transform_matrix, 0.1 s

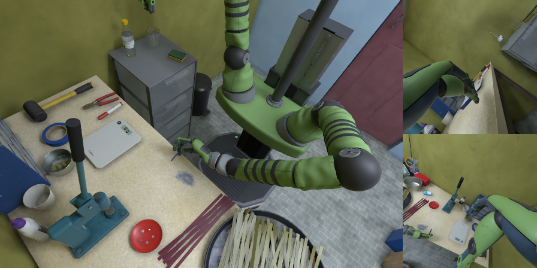R 463 -239 1498, 0 0 -100, 100 0 0, 118, tips 15 -28 141, 23 110 144, 6 110 144. L 535 -115 951, 42 -61 -67, 9 76 -64, 8, tips 22 -36 146, 24 -51 144, 6 -66 144. Camera 862 203 1769, -47 -32 -82, -68 72 10
right matrix: 0.000 1.000 -0.002 0.463 1.000 0.000 0.001 -0.239 0.001 -0.002 -1.000 1.498; gripper: 0.118; thumb: 0.015 -0.028 0.141; index: 0.023 0.110 0.144; middle: 0.006 0.110 0.144
left matrix: -0.902 0.095 0.420 0.535 -0.206 0.761 -0.615 -0.115 -0.378 -0.641 -0.667 0.951; gripper: 0.008; thumb: 0.022 -0.036 0.146; index: 0.024 -0.051 0.144; middle: 0.006 -0.066 0.144

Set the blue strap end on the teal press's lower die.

right matrix: 0.000 1.000 -0.001 0.463 1.000 0.000 0.001 -0.239 0.001 -0.001 -1.000 1.498
left matrix: -0.892 0.073 0.447 0.602 -0.237 0.765 -0.599 -0.116 -0.385 -0.640 -0.665 0.960; gripper: 0.000; thumb: 0.023 -0.039 0.146; index: 0.023 -0.046 0.142
